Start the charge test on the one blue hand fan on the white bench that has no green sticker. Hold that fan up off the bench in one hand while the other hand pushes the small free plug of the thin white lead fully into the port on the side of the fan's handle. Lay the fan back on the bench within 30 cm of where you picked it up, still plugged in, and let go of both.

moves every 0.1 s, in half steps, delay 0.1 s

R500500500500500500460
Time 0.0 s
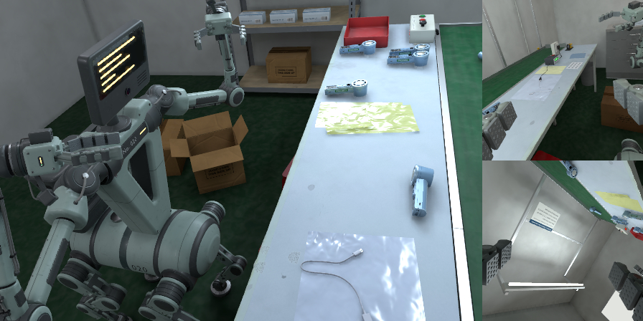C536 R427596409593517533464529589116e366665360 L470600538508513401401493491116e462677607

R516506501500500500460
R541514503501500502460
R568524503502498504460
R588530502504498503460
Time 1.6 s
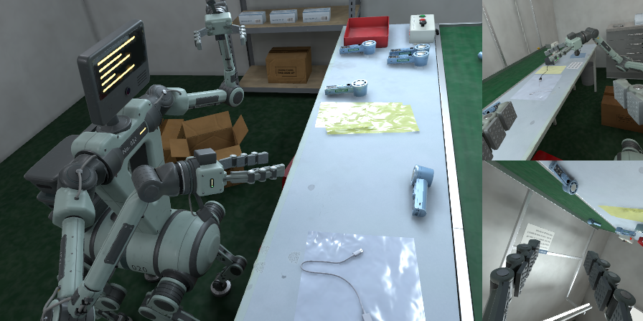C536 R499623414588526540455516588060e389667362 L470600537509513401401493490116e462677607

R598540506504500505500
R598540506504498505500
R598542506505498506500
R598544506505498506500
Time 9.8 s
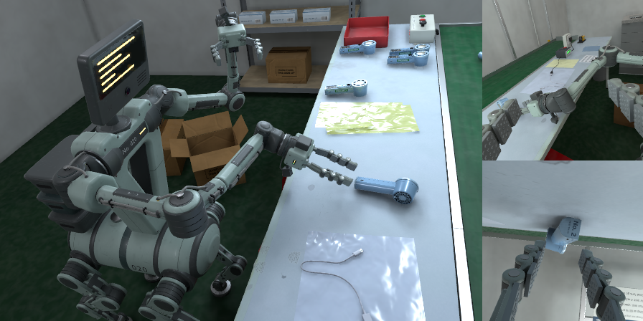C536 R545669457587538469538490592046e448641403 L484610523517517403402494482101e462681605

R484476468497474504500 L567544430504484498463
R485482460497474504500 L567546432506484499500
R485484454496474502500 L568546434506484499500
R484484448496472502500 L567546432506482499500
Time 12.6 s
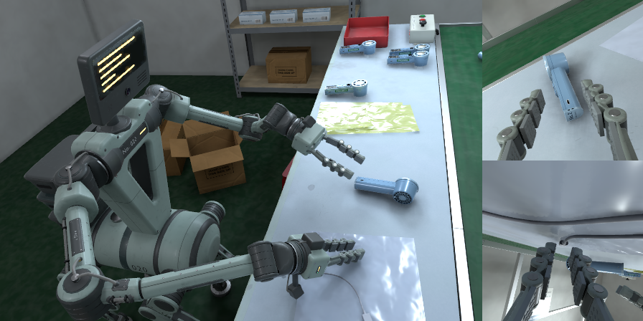C536 R536678400577548543451500587020e404649364 L549665460575538445437512423051e480690560

R498508501
hold
hold
R499504498 L506524495500500500497
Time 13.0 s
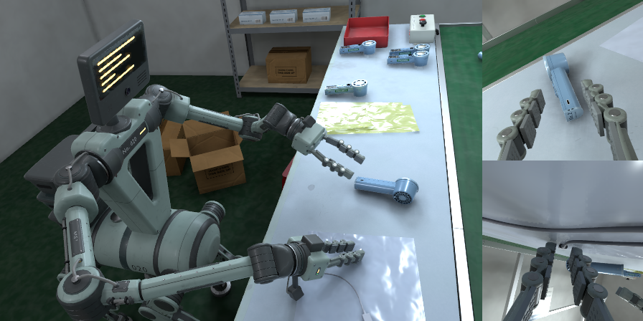C536 R536678400577547543452500587020e404649364 L549665460575538445437512423051e480690560

R499502498 L515548489
L524556484
R502504499 L524546484
L515526489
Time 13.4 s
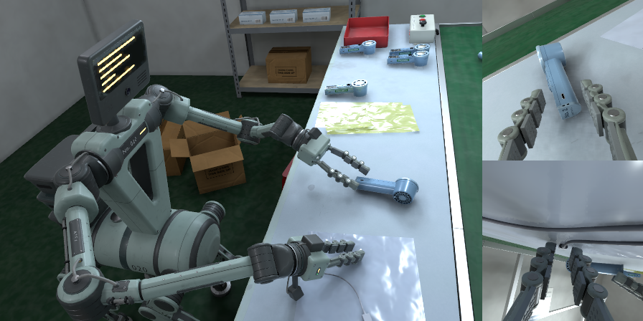C536 R536678400577547543451500587020e404649364 L552674458574538445437512423047e478693559

L505510497
hold
R500504500500500500490 L500500500500500500460
R500504500500500500490 L500500500500500500460
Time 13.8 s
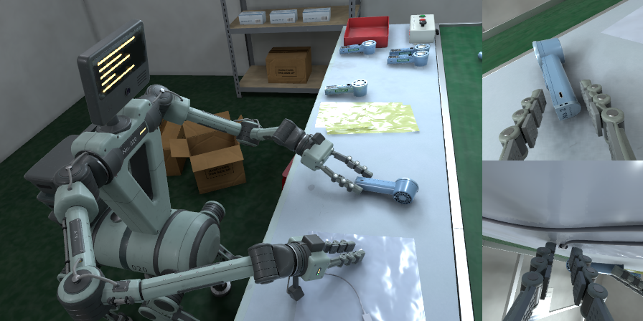C536 R536678400577547543451500587020e404649364 L554677457575538445437512423046e478694558

R500504500498500501490 L500500500500500500460
L500500500500500500468
R499504498501500502493
R499504498501500502495
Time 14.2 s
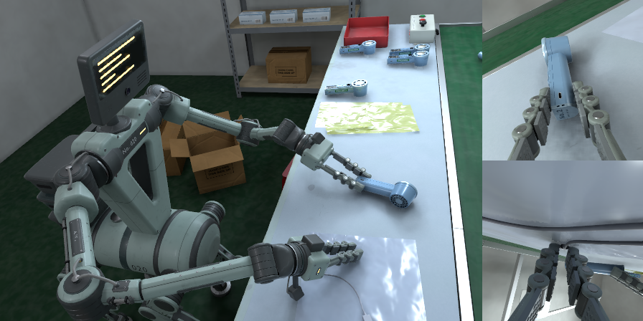C536 R536678400577547543451500587011e404649364 L554676457575538445437512423028e478694558

R500504500500500500495
R500504500498500501495
R499498498 L502500499
R499476498 L501488497
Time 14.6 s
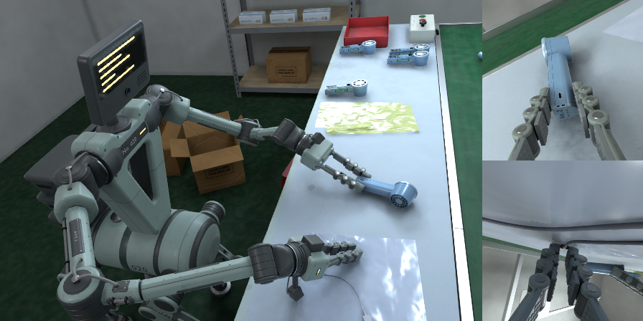C536 R536678400577548543451500587010e404649364 L554676457575538445437512423028e478694558

R497450499499498498500e497472499 L498474496e505494496
R494440501489490496500e500470500 L496458491e513482485
R492450502480484494500 L493452486500502500500e516476483
R494462501476480492500 L491460482502510499500
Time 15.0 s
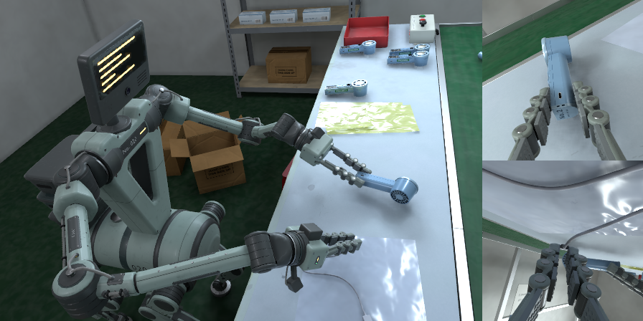C536 R535668399575550544446508584010e404644364 L553669455574539445437511423028e481690555

R493466499473478491500 L491470482504516498500
R493470499472478491500 L491478480502516499500
R494470501472478491500 L488480479503516501500
R492470502472478491500 L487480477504518500500
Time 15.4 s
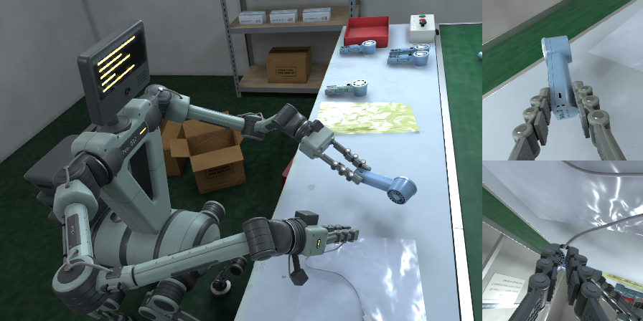C536 R533662399572553545435526572010e405642365 L551664451568540438429513431028e483687555

R491472500472478491500 L488482475504518500500
R491472500473478491500 L486484471503518501500
R491472500473476491500 L484488472503516501500
R490474498472478491500 L484488470504516500500
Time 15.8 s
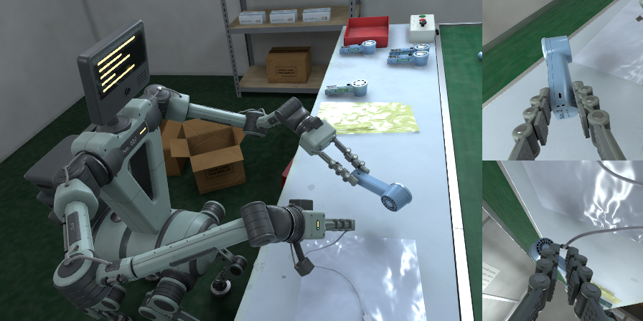C536 R531655399568558545427544552010e407639365 L548661445558543431420514442028e485682553

R490474498472478491500 L483488468504518500500
R489474501472478491500 L483488468503518501500
R489474501472478491500 L485492469503516501500
R489476501472478491500 L483492468502516499500
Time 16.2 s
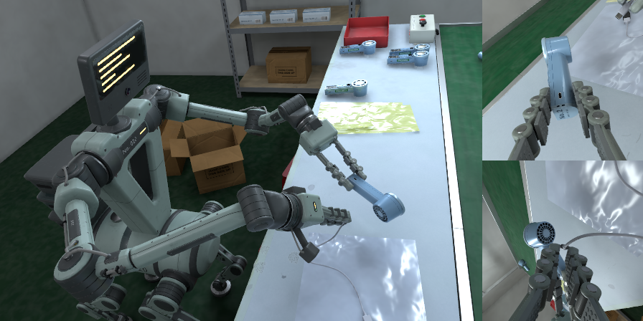C536 R529650399564563543424558528010e408635366 L545659438548547426413515453028e487678549

R490478498472478491500 L482494467504516500500
R490480498472478493500 L484494466504516500500
R488482499474478492500 L481494465503518501500
R489482501473478491500 L482496467503518501500
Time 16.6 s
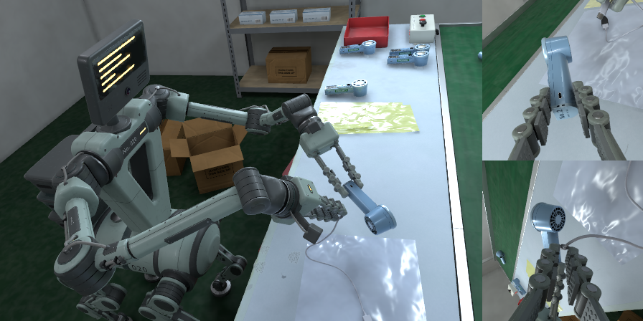C536 R527645399561568540425566502010e409632367 L541657430538550422407516466028e488674544

R489482501472476491500 L482494467503516501500
R489484501472476491500 L482496467503516501500
R491484500472478491500 L482496467504516500500
R491486500472478491500 L483498468504516500500
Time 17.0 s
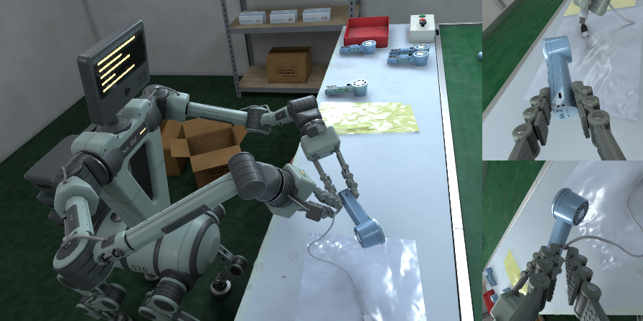C536 R524641399559572536432569474010e410630368 L537657423526553419404516479028e489670538

R491488500472478491500e495480503 L483496468503518501500
R491490500473478491500e494484501 L485498469503518501500
R491490500473478491500 L484496470503516501500
R492492502472478491500 L484496472503516501500
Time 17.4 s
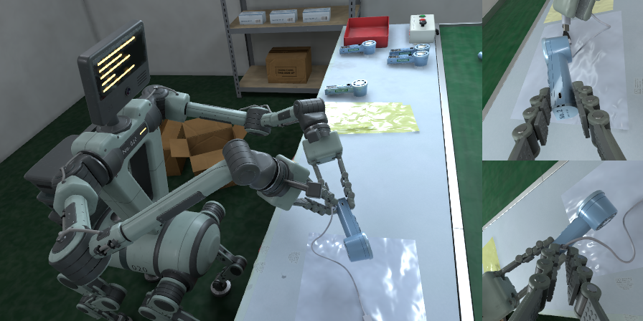C536 R522639399559575529445564446010e409626369 L533656415513556418401515494028e489665529

R494494501472478491500 L485496474503516501500
R494498501472478493500 L486496476503516501500
R494500501472478491500 L486498476504516500500
R494500501472478491500 L490496478504516500500
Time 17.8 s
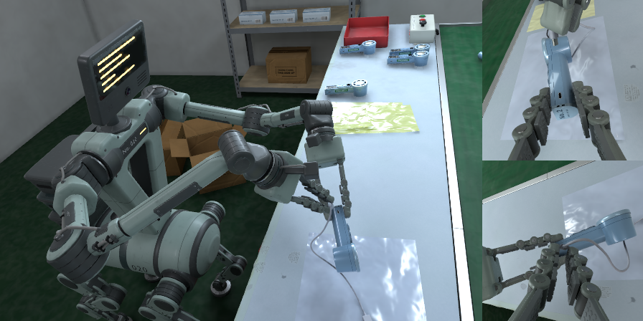C536 R521638399559577523458554427010e409625369 L530656410503558419401514506028e488662524

R496500500473478491500 L488494479503516501500
R496504502473478491500 L490494483504516503500
R496508502474478492500 L490494485504516503500
R500520504480484496500 L489490485502512499500
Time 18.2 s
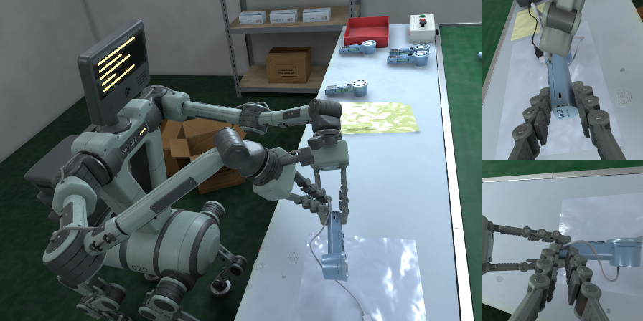C536 R520639399561577517477538410010e407625368 L527655405490561422403512521028e486653514

R503528505490492498500 L489488487
R502520504496498497500 L494492492500500500500
L499496498
R498502501500500500500
